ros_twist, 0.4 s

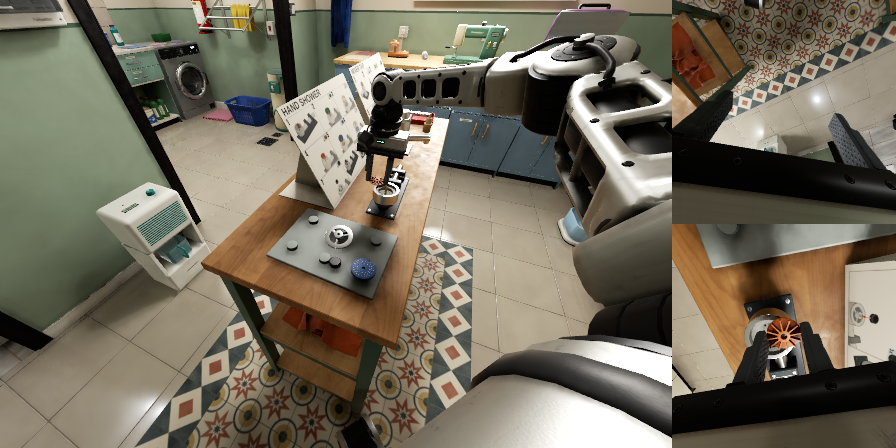R 548 -381 114, 0 1 -100, 76 65 1, 36. L 322 292 277, 0 0 -100, 0 100 0, 110. Base. Head -27 43. Camera 114 -38 453, 65 -33 -68, -45 -89 0

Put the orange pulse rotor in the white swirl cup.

right_twist: {linear: {x: -0.010, y: -0.061, z: -0.004}, angular: {x: -0.01, y: 0.01, z: -0.03}}
right_gripper: {position: 0.031}
left_twist: {linear: {x: 0.000, y: 0.000, z: 0.000}, angular: {x: 0.00, y: 0.00, z: 0.00}}
left_gripper: {position: 0.110}
cmd_vel: {linear: {x: 0.000, y: 0.000}, angular: {z: 0.000}}
head: {pan: 0.00, tilt: 0.00}
